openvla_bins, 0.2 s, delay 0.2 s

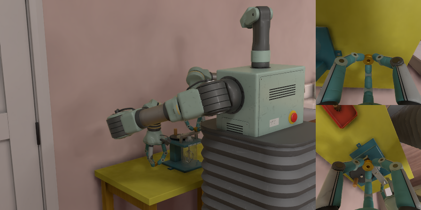R 177 106 1873, 2 98 20, -43 19 -88, 22, tips 0 -20 145, 16 9 145, -16 9 145. L -15 251 1770, 1 97 23, -33 22 -92, 22, tips 0 19 146, 17 -9 146, -15 -9 146. Base. Camera 661, -3 -98 -20

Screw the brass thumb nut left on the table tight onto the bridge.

128 128 128 130 208 144 13 128 128 128 128 128 128 128 128 128 122 100 108 144 125 137 12 128 128 128 128 128 128 128 128 128 128 128 128
